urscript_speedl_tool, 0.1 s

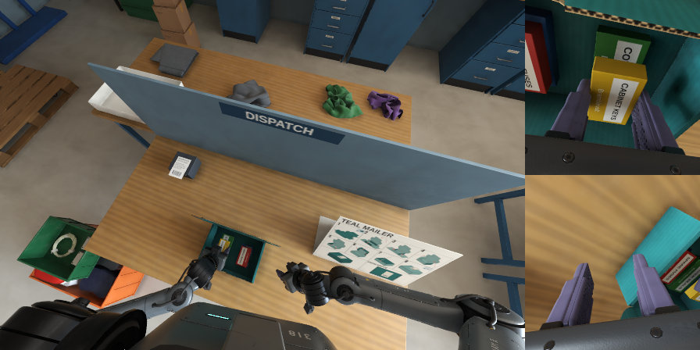R 90 796 -102, -32 94 11, -86 -24 -45, 44. L -182 851 -26, 10 94 33, -95 0 31, 44. Base. Head 10 69. Camera 1720, 0 93 36, 100 0 0

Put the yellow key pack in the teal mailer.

speedl(in_tool([0.000, 0.000, 0.000, 0.00, 0.00, 0.00]), a=5) # right
rq_move(135) # right
speedl(in_tool([0.039, 0.003, 0.092, 0.00, 0.00, 0.00]), a=5) # left
rq_move(161) # left
set_base([0.000, 0.000, 0.00])
set_head([0.00, 0.00])
